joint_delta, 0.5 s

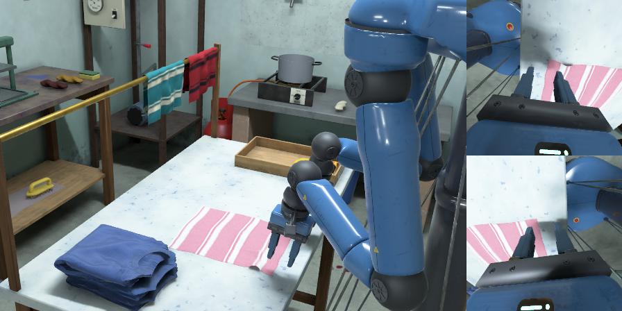R joints -39 -28 138 -6 -103 -53, 251 -106 48, 15 0 -99, -99 0 -15, 41. L joints -40 -27 138 -6 -103 -52, 252 102 50, 16 0 -99, 99 0 16, 42. Torso joints 670. Base. Camera -21 1133 759, 34 -85 -39, -92 -39 5

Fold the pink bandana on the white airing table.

R574573480509453420519 L572571481509450435518 B500500500
